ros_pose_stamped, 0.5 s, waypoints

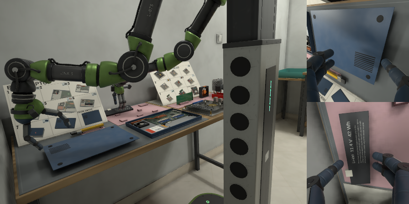R 644 69 53, 27 -5 -96, -94 19 -28, 58, tips 0 -38 146, 12 37 146, -12 37 147. L 366 556 98, -9 -47 -88, 15 87 -48, 96, tips 0 57 145, 12 -56 146, -12 -55 146. Base. Camera -351 770 343, 68 -69 -24, -73 -68 -9
right_pose: {position: {x: 0.6435, y: 0.0694, z: 0.0530}, orientation: {x: -0.628, y: 0.766, z: -0.107, w: 0.089}}
right_gripper: {position: 0.0580}
right_thumb: {thumb_x: 0.0000, thumb_y: -0.0380, thumb_z: 0.1457}
right_index: {index_x: 0.0115, index_y: 0.0372, index_z: 0.1463}
right_middle: {middle_x: -0.0115, middle_y: 0.0370, middle_z: 0.1466}
left_pose: {position: {x: 0.3664, y: 0.5558, z: 0.0979}, orientation: {x: -0.084, y: -0.966, z: 0.244, w: 0.024}}
left_gripper: {position: 0.0958}
left_thumb: {thumb_x: 0.0000, thumb_y: 0.0573, thumb_z: 0.1453}
left_index: {index_x: 0.0115, index_y: -0.0557, index_z: 0.1464}
left_middle: {middle_x: -0.0115, middle_y: -0.0555, middle_z: 0.1464}
base: {forward: 0.0000, left: 0.0000, turn_left: 0.000}

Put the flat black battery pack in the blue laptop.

right_pose: {position: {x: 0.6488, y: 0.0681, z: 0.0321}, orientation: {x: -0.627, y: 0.766, z: -0.108, w: 0.093}}
right_gripper: {position: 0.0581}
right_thumb: {thumb_x: 0.0000, thumb_y: -0.0382, thumb_z: 0.1457}
right_index: {index_x: 0.0115, index_y: 0.0373, index_z: 0.1463}
right_middle: {middle_x: -0.0115, middle_y: 0.0372, middle_z: 0.1465}
left_pose: {position: {x: 0.3665, y: 0.5557, z: 0.0980}, orientation: {x: -0.084, y: -0.966, z: 0.245, w: 0.024}}
left_gripper: {position: 0.0960}
left_thumb: {thumb_x: 0.0000, thumb_y: 0.0577, thumb_z: 0.1453}
left_index: {index_x: 0.0115, index_y: -0.0560, index_z: 0.1463}
left_middle: {middle_x: -0.0115, middle_y: -0.0562, middle_z: 0.1463}
base: {forward: 0.0001, left: 0.0000, turn_left: 0.000}
